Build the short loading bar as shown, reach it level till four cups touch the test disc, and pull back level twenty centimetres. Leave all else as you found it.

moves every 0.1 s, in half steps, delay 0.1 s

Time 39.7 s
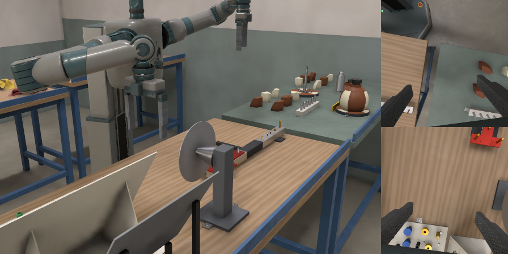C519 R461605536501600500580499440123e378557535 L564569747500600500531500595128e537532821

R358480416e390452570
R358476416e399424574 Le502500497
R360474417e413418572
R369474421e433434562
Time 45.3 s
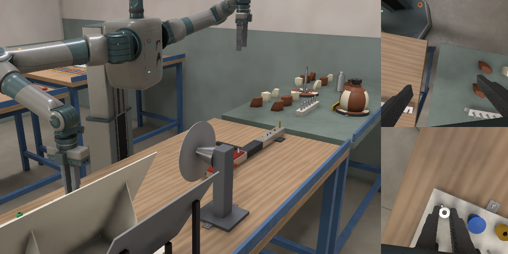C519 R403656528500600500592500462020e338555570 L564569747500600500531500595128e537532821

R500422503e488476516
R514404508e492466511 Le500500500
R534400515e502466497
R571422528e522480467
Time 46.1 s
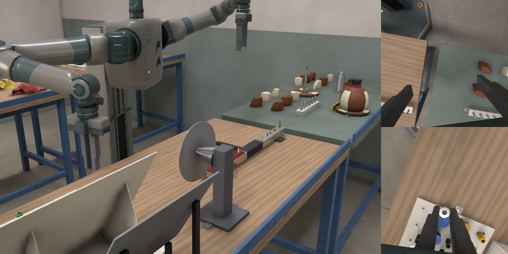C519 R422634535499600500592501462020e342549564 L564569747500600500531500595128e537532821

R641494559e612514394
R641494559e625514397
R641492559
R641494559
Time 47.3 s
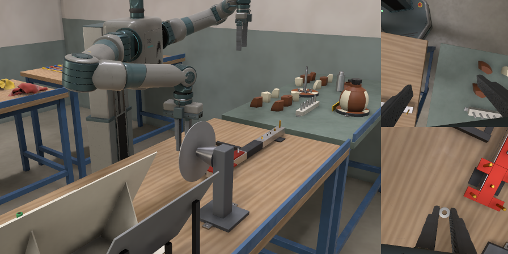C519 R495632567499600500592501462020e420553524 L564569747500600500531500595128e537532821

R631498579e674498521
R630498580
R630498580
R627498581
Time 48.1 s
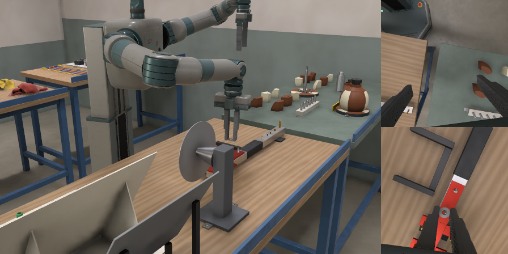C519 R539633593499600500592501462020e475554535 L564569747500600500531500595128e536532821

R527530518e530510517
R506520505e511506508 Le501498498
R500508500500500497500
R498500499
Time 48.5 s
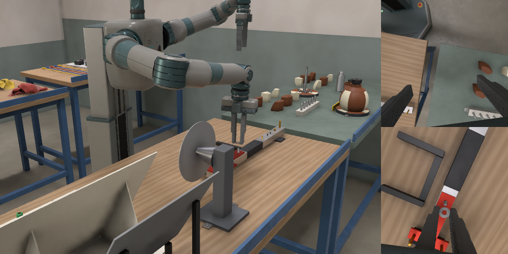C519 R545638597499600500592500462020e483556540 L564569747500600500532500595128e536533821

hold
hold
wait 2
R497498498
R496498495
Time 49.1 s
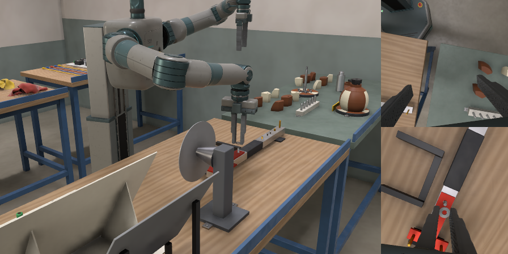C519 R545638597500600500592500462020e483556540 L564569747500600500531500595128e536532822

hold
hold
hold
R501510508
R504522515
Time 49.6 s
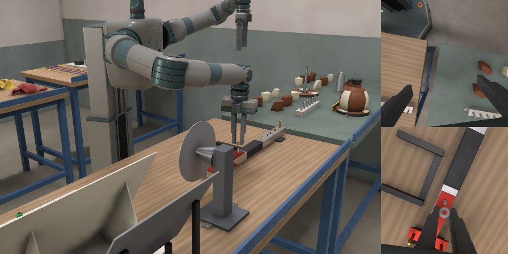C519 R545638596500600500592500462020e482556539 L564569747500600500531500595128e536532822

R502528517
R502528511
R500526507
R498526503
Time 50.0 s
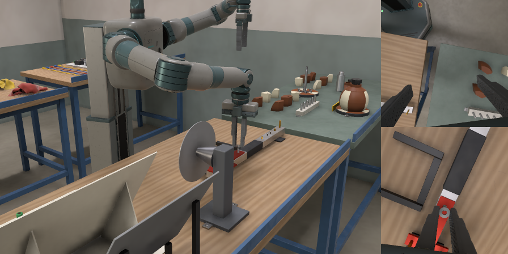C519 R545642598500600500592500462020e485558541 L564569747500600500531500595128e536532822

R497526500
R496528499
R497522500
hold
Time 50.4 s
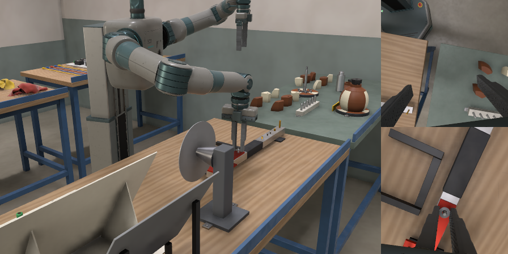C519 R545647599500600500592500462020e485561541 L564569747500600500532500595128e536532822

hold
hold
R498500499500500500521
hold
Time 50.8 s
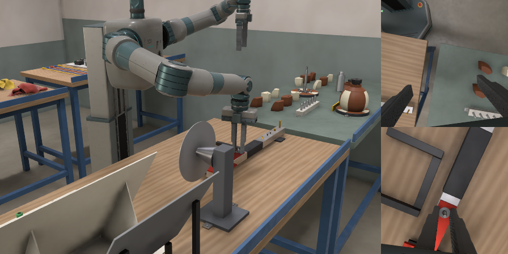C519 R545648599500600500592500462020e485562542 L564569747500600500531500595128e536532822

hold
hold
R498492499
R498476499
R498448499
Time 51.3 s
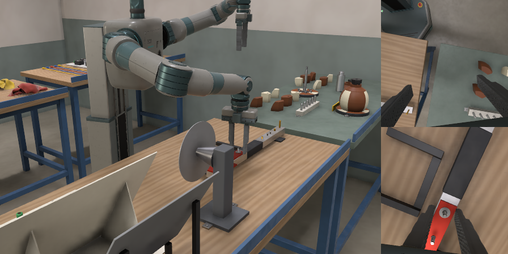C519 R545648599500600500592500462041e485562542 L564569747500600500531500595128e536532822

R496418499
R475410486500500500490
R438424466500504500500e442456464 Le502498497
R402454441500506500500
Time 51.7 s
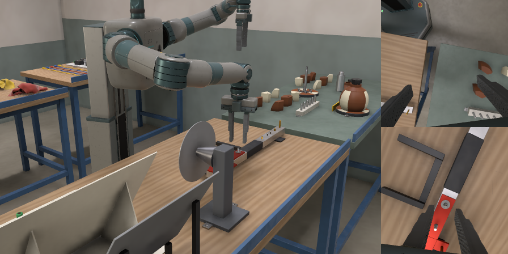C519 R544635598500600500592499462031e484556540 L564569747500600500532500595128e536532822

R376478425502510501500
R364494418502510501500
R361502415502510501500
R360504417499510502500
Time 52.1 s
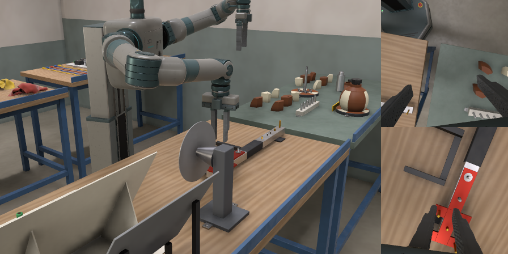C519 R523631585501600500590499457031e463553530 L564569747500600500532500595128e536532822

R360504417499510502500
R360502417499510502500
R360502417500512503500
R359502419500512503500
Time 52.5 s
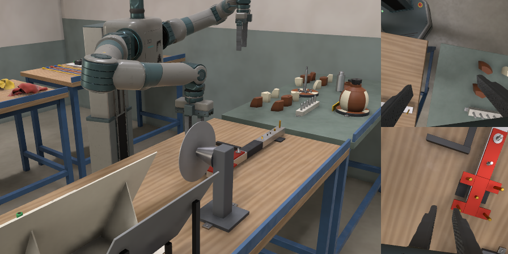C519 R500632571501600500588499452031e433554524 L564569747500600500531500595128e536532822

R360502417500510503500
R360502417499510502500
R361502418499510502500
R361502418500510500500e328496563 Le502498497
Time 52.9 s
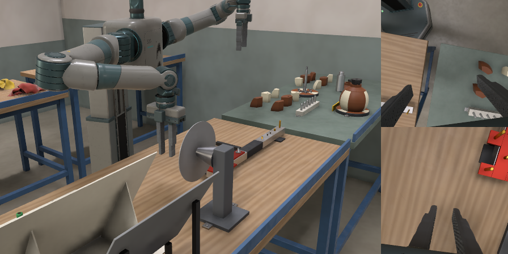C519 R475633556500600500584500446031e400553527 L564569747500600500531500595128e536532822

R361502418500510500500e336498575
R361504418500512500500e349500581
R360504420499512502500e366496585
R359502419499512502500e382494587
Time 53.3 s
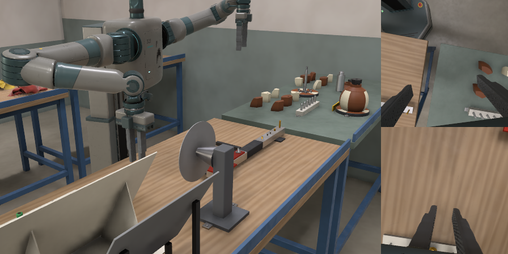C519 R452634542501600501581500441031e370552539 L564569747500600500531500595128e536531821

R360502417499510502500e395492586
R360502417499510502500e411494581
R361502418499510502500e426490575
R361502418499510502500e436492569
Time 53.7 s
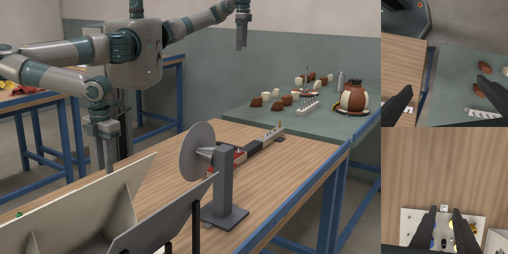C519 R428634528501600501577500436031e351551554 L564569747500600500531500595128e536531821

R361502418499510502500e446494562
R360502417497510500500e458500553
R361502418499512502500e466498545
R374514428499510502500e478504529
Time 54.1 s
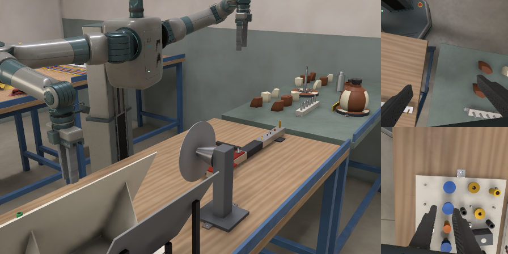C519 R404635513501600501573500431031e341550566 L564569747500600500531500595128e536531821

R397534440499508502500
R428546459
R462546477
R484534491
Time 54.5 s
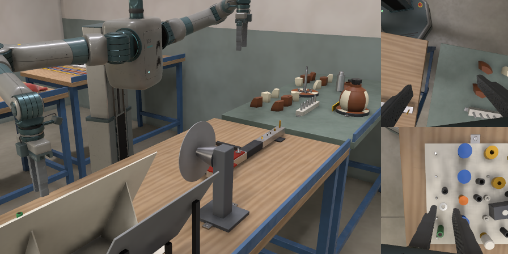C519 R387641503501600501570500428031e338552569 L564569747500600500531500595128e536531821

hold
R499506502
hold
hold
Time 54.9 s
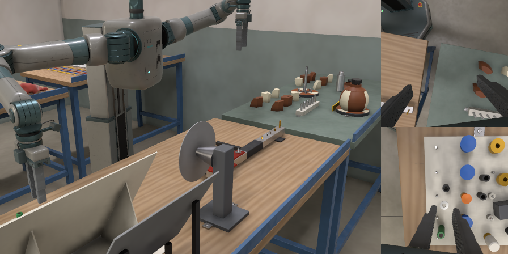C519 R386644503500600500570500428031e339553569 L564569747500600500531500595128e536531821

hold
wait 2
R499498504500502500500
hold
hold
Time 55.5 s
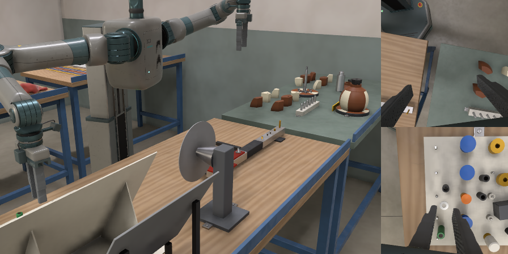C519 R386644503500600500569500428031e339553569 L564569747500600500531500595128e536531821

hold
R497510500
R496522499e502512497
R496538499e504522498
R496548499 Le501500498
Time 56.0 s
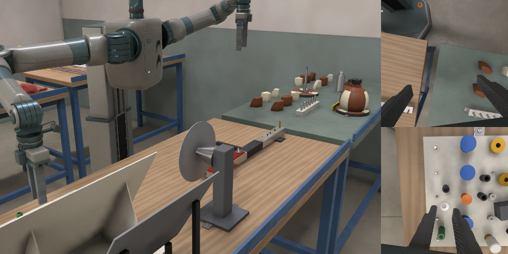C519 R386646503500600500569500428031e339553568 L564569747500600500531500595128e536532821

R497546500e506518492
R497542500e506512492
R499528502e504506495
R499520502e504510498
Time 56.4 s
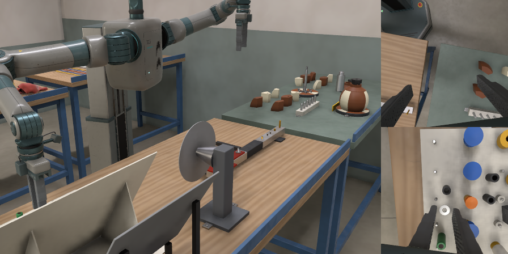C519 R386654503500600501569500428031e340557567 L564570747500600500531500595128e536532821

R498514503e500508500 Le503502500
hold
hold
R499500502500500500469
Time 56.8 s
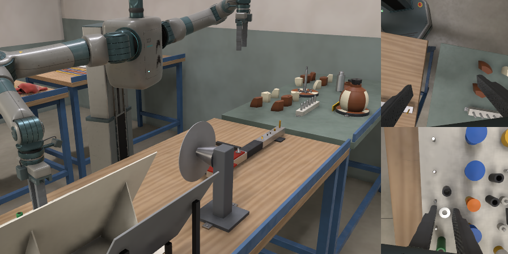C519 R386657503500600500569500428031e340558567 L564569747500600500532500595128e537532821

hold
hold
hold
hold
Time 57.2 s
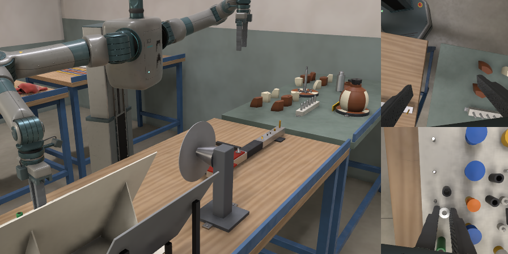C519 R386657503500600500569500428020e340558567 L564569747500600500531500595128e537532821

hold
R499482502
R499462502
R499434502
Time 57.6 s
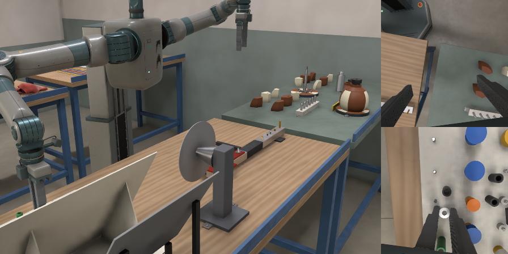C519 R386656503500600500569500428020e340558567 L564569747500600500531500595128e537532821

R502414504e488466513
R519400514e489466514 Le500500500
R546400529e494468508 Le499498502
R583424550500500500500e504474495
